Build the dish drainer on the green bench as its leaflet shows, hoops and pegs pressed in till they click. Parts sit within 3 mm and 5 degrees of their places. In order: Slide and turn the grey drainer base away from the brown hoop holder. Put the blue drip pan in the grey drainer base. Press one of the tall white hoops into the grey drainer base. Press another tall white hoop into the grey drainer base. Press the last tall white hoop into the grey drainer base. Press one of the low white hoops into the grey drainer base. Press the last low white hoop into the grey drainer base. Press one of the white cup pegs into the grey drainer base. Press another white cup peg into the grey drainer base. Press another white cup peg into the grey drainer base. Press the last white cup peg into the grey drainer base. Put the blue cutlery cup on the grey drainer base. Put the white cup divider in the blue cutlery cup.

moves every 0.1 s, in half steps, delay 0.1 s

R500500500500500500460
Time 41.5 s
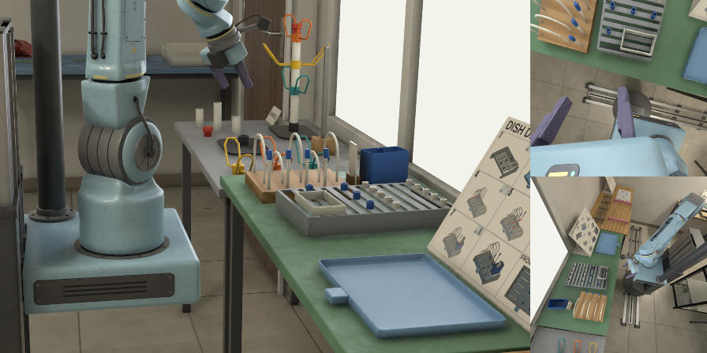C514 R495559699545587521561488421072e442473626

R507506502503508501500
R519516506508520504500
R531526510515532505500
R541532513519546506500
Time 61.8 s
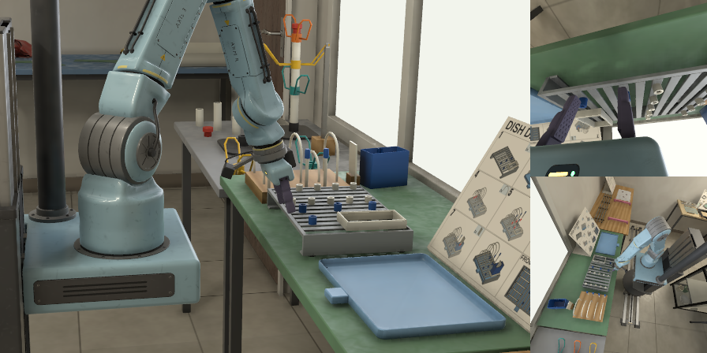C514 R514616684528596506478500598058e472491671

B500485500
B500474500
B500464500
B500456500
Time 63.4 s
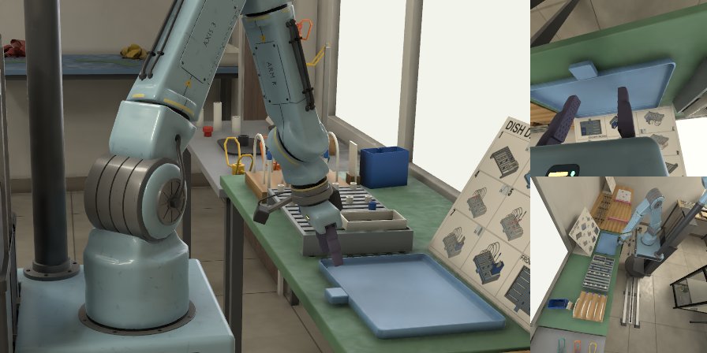C514 R532615607528596507478500597058e489491595

B499487500
hold
hold
hold
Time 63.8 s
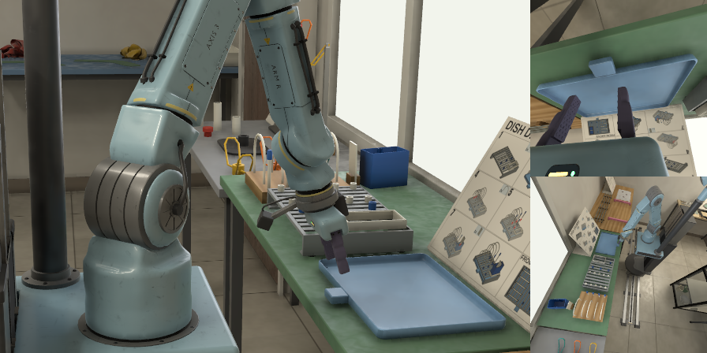C514 R533616601528596507478500597058e490491588

hold
hold
R502520499
R505542496
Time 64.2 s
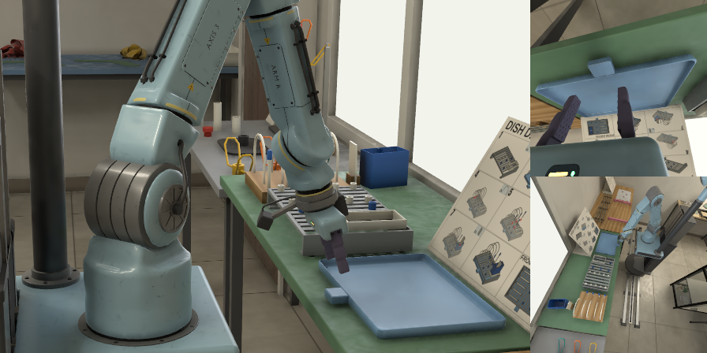C514 R533616601528596507478500597058e490491589

R507556495
R506556493500502500500
R504550494
R502540495
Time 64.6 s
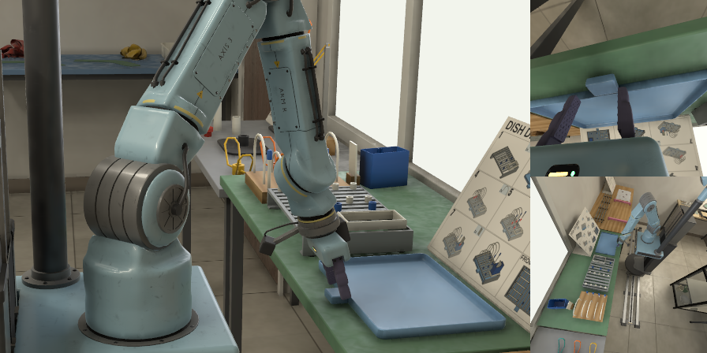C514 R534628600528596506478500598058e497499597

R501520497
R500506500
hold
R499500498500500500460
R499500498500500500460
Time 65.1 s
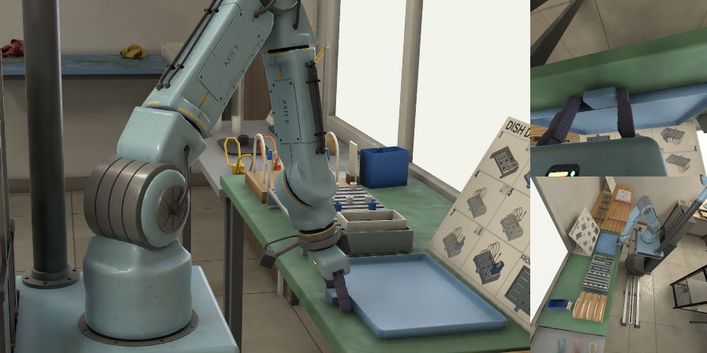C514 R534632600528596506478500598058e500504600

R500500500500500500460
R500500500500500500460
R500500500500500500460
hold
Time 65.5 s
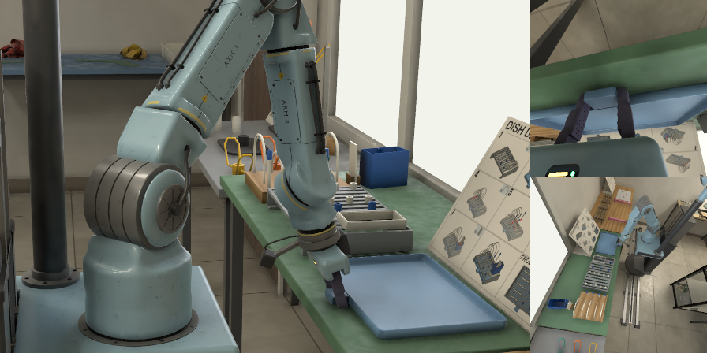C514 R534632600528596506478500598040e500504600

R500498500
R500488500
R502476499
R503468501
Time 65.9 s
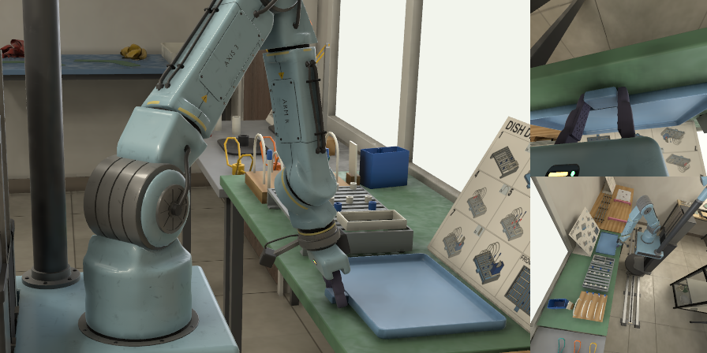C514 R534631599528596506479500598039e500503599

R501466502501500497500
R500470500
R500478500
hold
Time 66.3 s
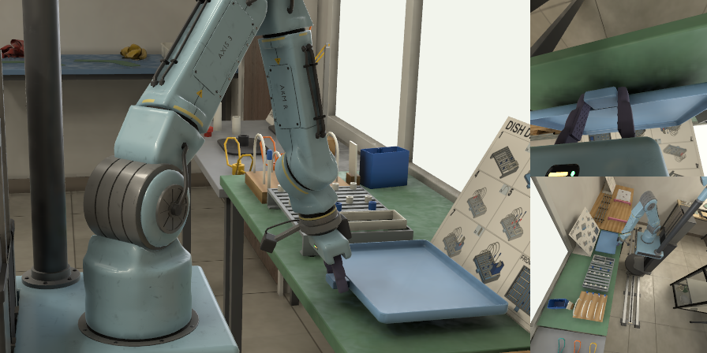C514 R534625600528596506478500598039e497497594

R500496500
hold
hold
R499482503
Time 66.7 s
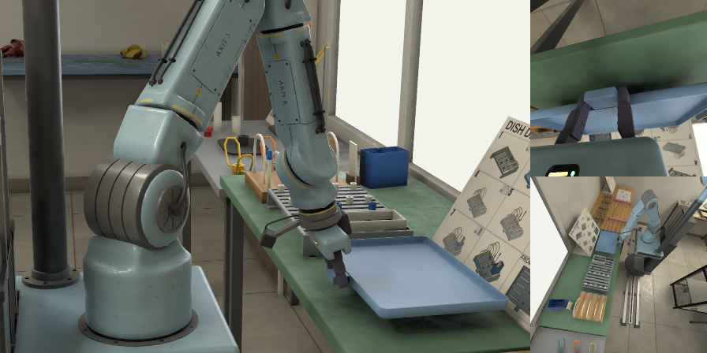C514 R534623599528596507478500598039e496496593

R495464508
R482452520499502496500
R468450535
R449456553
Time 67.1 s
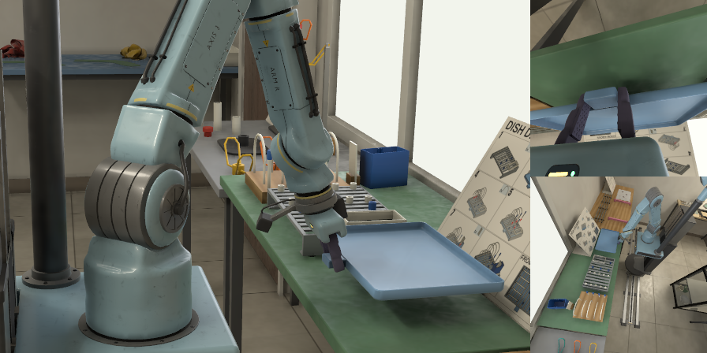C514 R531615603529596506480500598039e490492590

R436468564
R427482574500502500500
R424490577
R426498576501502497500
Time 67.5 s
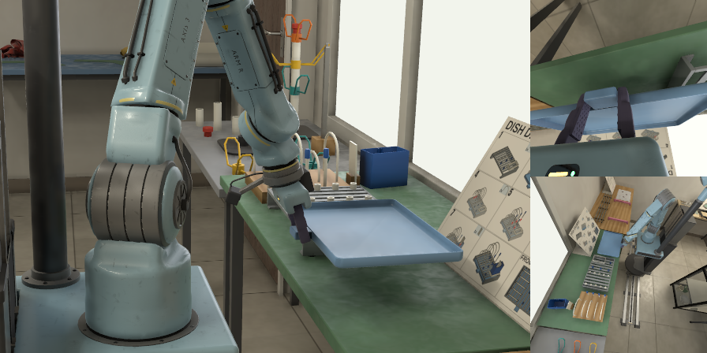C514 R517609617528596505481500598039e472488592

R426502576501502497500
R424504577499502498500
R424504577499502498500e443520525
R424504577502502499500e449522523
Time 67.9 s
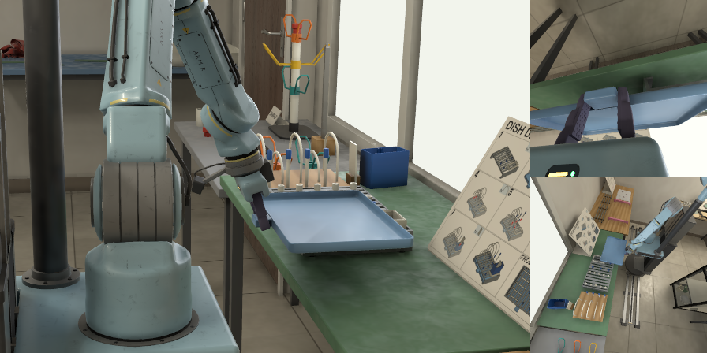C514 R501610634529596504483501599039e456492600

R426504576502502499500e442526523
R424504577499504498500e441530524
R426502576e445532524
R424502577500502500500e447534524
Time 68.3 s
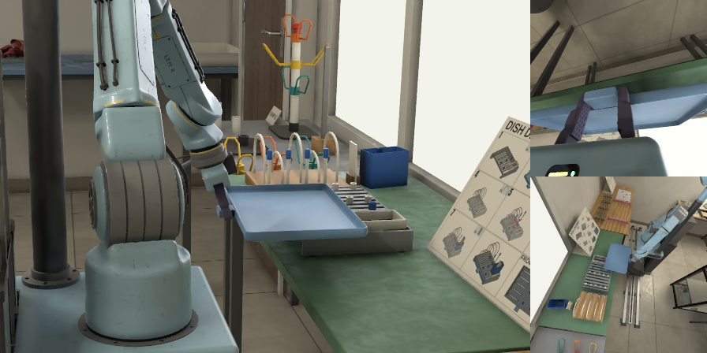C514 R485610651529596503486501599039e445498605

R423504575502502499500e449536523
R424504577502502499500e452542526
R426504576
R427506574499502498500
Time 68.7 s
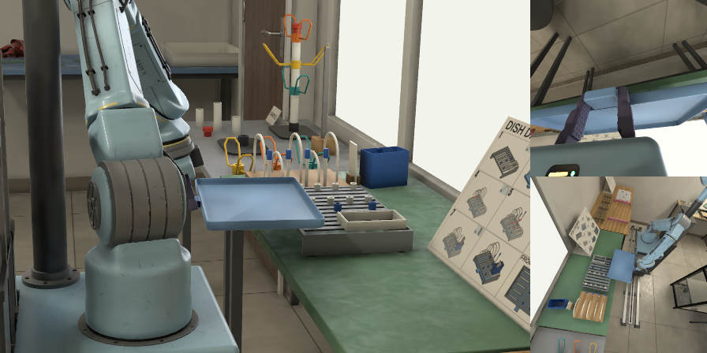C514 R468611668529596503489501599039e434506610

R430510570
R438522563502502499500
R450538550
R467552533
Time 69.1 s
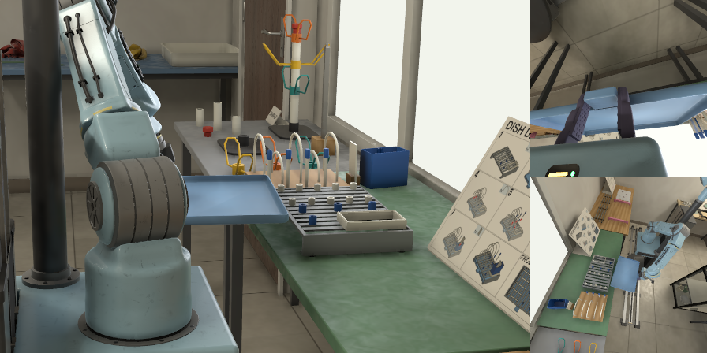C514 R456614682529596502490501600039e426517617

R482556520499500498500
R493546509
R497534503
R500518500
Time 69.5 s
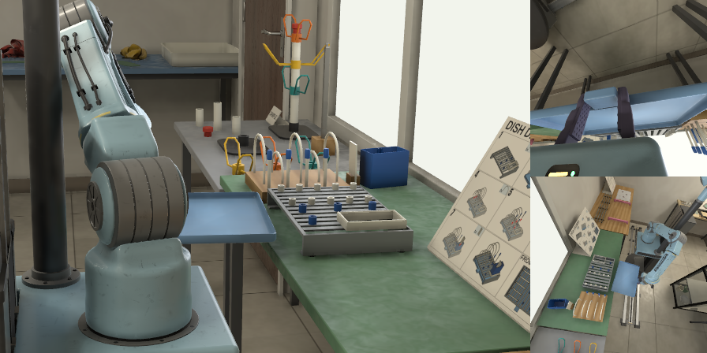C514 R450626687529596502490501600039e424527622

hold
hold
R513498501500502500500
R525496506
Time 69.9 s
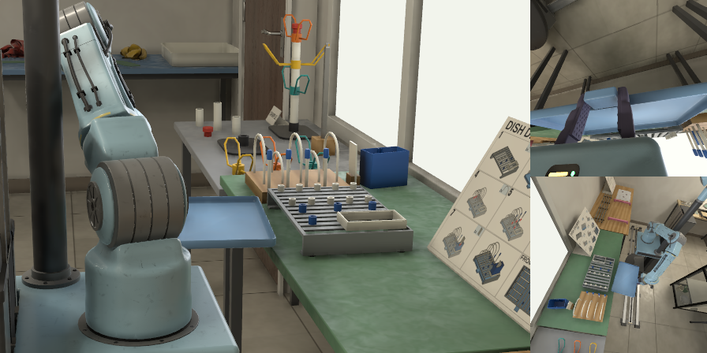C514 R450627687529596502490501600039e423528623

R532496505500502500500
R527498505
R526498507502500499500
R522498513
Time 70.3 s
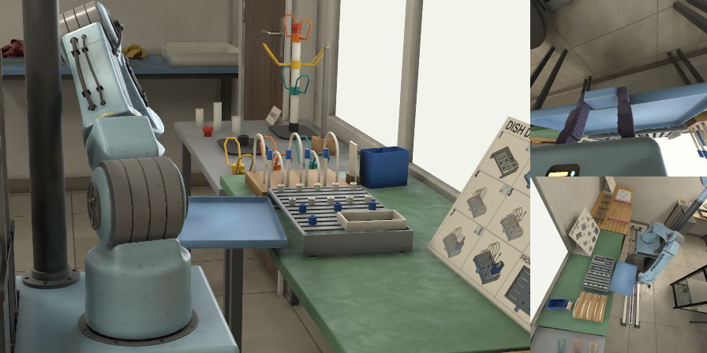C514 R457627688528596502492501600039e428528625

R516498515
R516500515
R521500511
R526498507
